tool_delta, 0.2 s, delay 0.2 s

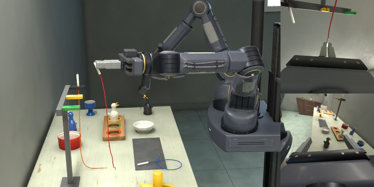R 51 555 2116, -17 19 -97, -96 -26 12, 110. L -132 321 1353, -95 -8 -30, 30 0 -95, 6. Camera 715, -1 29 96, 100 3 0

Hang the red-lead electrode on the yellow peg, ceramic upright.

R500500501500500500500 L531495514500472500494
